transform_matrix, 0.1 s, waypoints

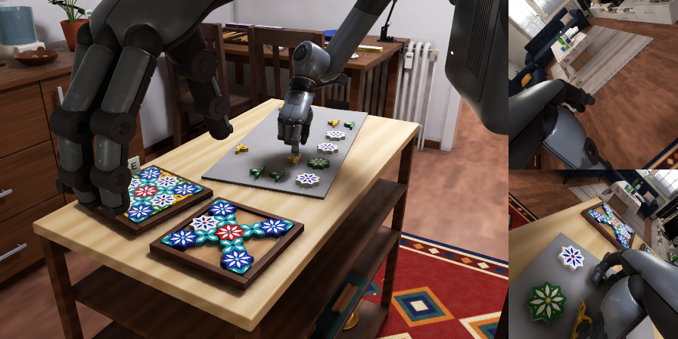R 392 -336 835, 1 0 -100, 29 96 0, 37, tips 17 10 114, 27 83 115, 6 44 75, -13 40 67. L 428 443 1162, 0 0 -100, -49 -87 0, 96, tips 17 13 122, 29 -106 123, 6 -107 125, -18 -107 121. Base. Camera 315 716 1285, 16 -89 -44, -99 -17 -1
right matrix: -0.958 0.288 0.008 0.392 0.288 0.958 -0.004 -0.336 -0.009 -0.001 -1.000 0.835; gripper: 0.037; thumb: 0.017 0.010 0.114; index: 0.027 0.083 0.115; middle: 0.006 0.044 0.075; ring: -0.013 0.040 0.067
left matrix: 0.869 -0.494 -0.001 0.428 -0.494 -0.869 0.005 0.443 -0.004 -0.003 -1.000 1.162; gripper: 0.096; thumb: 0.017 0.013 0.122; index: 0.029 -0.106 0.123; middle: 0.006 -0.107 0.125; ring: -0.018 -0.107 0.121
base: 0.000 0.000 0.000

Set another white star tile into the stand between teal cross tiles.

right matrix: -0.996 -0.088 0.001 0.354 -0.088 0.996 -0.003 -0.420 -0.001 -0.003 -1.000 0.835; middle: 0.006 0.044 0.074; ring: -0.013 0.041 0.066
left matrix: 0.869 -0.495 -0.003 0.429 -0.495 -0.869 0.009 0.442 -0.006 -0.006 -1.000 1.162
